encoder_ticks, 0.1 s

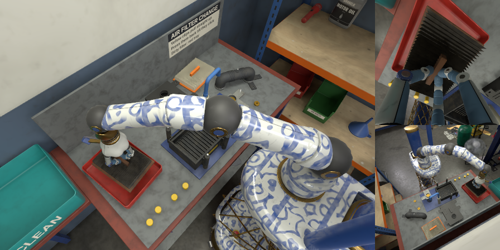R joints -36 60 -2 51 2 69 116, 569 363 949, 0 0 -100, 16 -99 0, 5, tips 0 -17 146, 5 5 145, -5 5 144. Torso joints 588. Base. Camera 160 459 1725, 36 -39 -85, -73 -69 1
1636,2731,2029,2632,2065,2830,3365,5,0,-17,146,5,5,145,-5,5,144,588,0,0,2048

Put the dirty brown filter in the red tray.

1633,2744,2023,2630,2072,2811,3392,21,0,9,131,-21,-12,121,19,-11,122,588,0,0,2048
